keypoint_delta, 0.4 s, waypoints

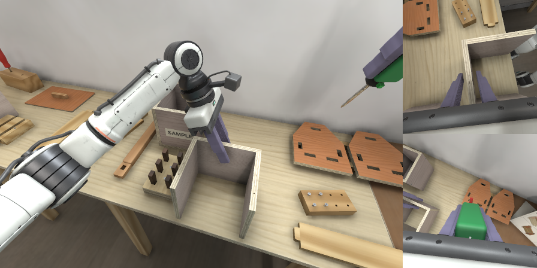R 330 149 328, 0 92 39, 100 0 -1, 42. L 64 383 339, 38 92 -11, -29 0 -96, 34. Base. Head 0 43. Camera 498, 0 68 73, 100 0 0

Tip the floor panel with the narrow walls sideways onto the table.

R500499499510500501489500501 L478448506501501501501500501 B500500500 E501500
